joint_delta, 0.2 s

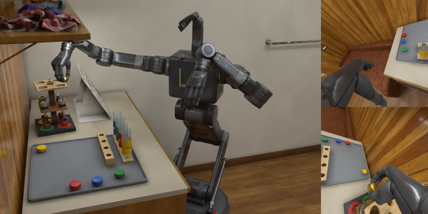R joints 108 76 -71 75 87 -85 -3, 483 -545 1138, 0 0 -100, 100 4 0, 22, tips 16 27 124, 23 64 125, 6 64 125, -10 43 56, -22 42 51. L joints 93 34 -52 106 63 -110 57, 495 146 1138, 0 0 -100, -100 0 0, 96, tips 15 12 123, 21 -106 124, 4 -106 125, -13 -107 122, -28 -104 102. Torso joints 264. Base. Camera 1774 589 1665, -84 -39 -38, -42 91 1

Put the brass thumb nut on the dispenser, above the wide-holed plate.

R500488498496496501505485t500513496i499494498m501494498r500500500l501499501 L495505499490497509489500 B464471468
